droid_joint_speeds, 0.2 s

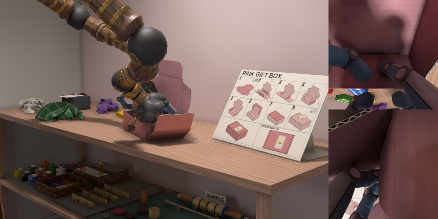R joints 49 49 -124 105 -9 -76 47, 650 -114 41, 73 -10 -68, 55 68 49, 2, tips 0 -9 176, 10 4 176, 0 13 179, -11 0 177. L joints 24 66 -112 88 56 -91 113, 624 122 55, 5 39 -92, -79 -55 -27, 18, tips 0 3 180, 34 0 132, 0 -34 133, -33 0 134. Torso joints 496. Base. Camera -322 -1514 373, 55 82 -15, 83 -55 0

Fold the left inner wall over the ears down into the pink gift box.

[0.00, 0.00, 0.00, -0.01, -0.01, 0.00, 0.00, 1.00, 0.000, 0.000, 0.000, 0.000, 0.000, 0.000, 0.000, 0.000, 0.000, 0.000, 0.000, 0.000, -0.02, 0.00, -0.02, -0.01, -0.02, -0.03, 0.01, 0.92, 0.000, 0.000, 0.000, 0.000, 0.000, 0.000, 0.000, 0.000, 0.000, 0.001, 0.003, -0.006, 0.000, 0.000, 0.000, 0.00]
